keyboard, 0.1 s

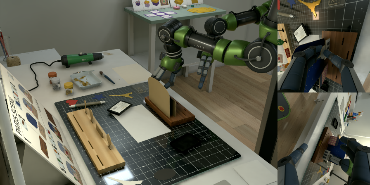R 259 532 1109, -33 55 -77, -12 -83 -54, 88, tips 0 -53 146, 12 51 147, -12 52 147. L 83 554 1061, -42 89 -17, 83 45 34, 0, tips 0 7 145, 12 -10 147, -12 -8 148. Base. Camera 634, 0 47 88, 100 0 0

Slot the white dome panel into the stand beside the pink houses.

R> a15 r2 w12 e5 l3 x18 thumb 0 4 -3 index 0 -4 -5 middle 0 -4 -3 L> r2 z3 thumb 0 1 0 index 0 -1 0 middle 0 -1 0
